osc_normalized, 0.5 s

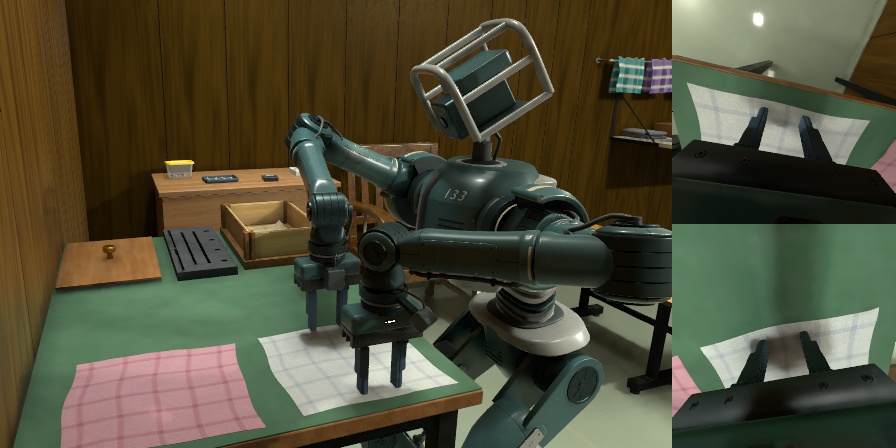R 381 72 22, 0 0 -100, -100 -3 0, 44. L 373 288 21, 0 -1 -100, 100 2 0, 44. Base. Camera 689 949 458, -33 -91 -26, -94 34 2

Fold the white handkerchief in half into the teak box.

[0.000, -0.014, -0.060, 0.000, 0.000, 0.000, 0.20, -0.001, -0.011, -0.052, 0.000, 0.000, 0.000, 0.20, 0.000, 0.000, 0.000]
